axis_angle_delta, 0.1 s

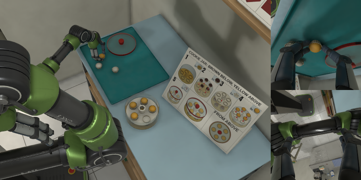R 276 -197 1496, 0 0 -100, 100 0 0, 126, tips 0 -75 146, 12 74 147, -12 74 147. L 461 565 845, 24 -14 -96, 50 86 0, 29, tips 0 24 145, 12 -23 147, -12 -23 147. Base. Camera 501 -460 2037, 8 54 -84, 99 -17 -2

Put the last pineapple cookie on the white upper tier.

right position: 0.0 0.0 0.0; rotation: -0.99 -0.11 0.04 0.1
left position: 0.2 -0.2 2.7; rotation: 0.25 -0.95 -0.19 0.1; gripper: 1.5; thumb: 0.0 -0.5 -0.1; index: 0.0 0.4 -0.1; middle: 0.0 0.4 -0.1
base: 0.0 0.0 0.0
